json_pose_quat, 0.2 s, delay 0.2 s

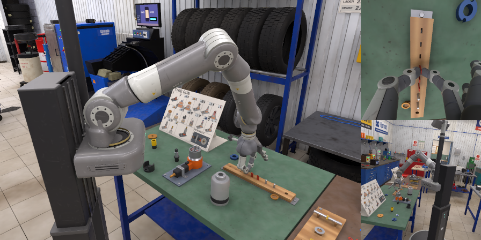R 616 191 53, 8 6 -100, 77 63 10, 0, tips 0 -11 175, 30 115 165, 0 9 177, -30 115 165. Base. Camera 229 -784 752, 8 91 -40, 100 -9 -2
{"arm": {"position": [0.616, 0.191, 0.053], "rotation": [0.021, 0.429, 0.902, 0.043], "gripper": 0.000, "thumb": [0.000, -0.011, 0.175], "index": [0.030, 0.115, 0.165], "middle": [0.000, 0.009, 0.177], "ring": [-0.030, 0.115, 0.165]}, "base": [0.000, 0.000, 0.000]}

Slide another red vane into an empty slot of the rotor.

{"arm": {"position": [0.615, 0.191, 0.073], "thumb": [0.000, -0.002, 0.172], "index": [0.030, 0.102, 0.173], "middle": [0.000, -0.006, 0.171], "ring": [-0.030, 0.102, 0.173]}}
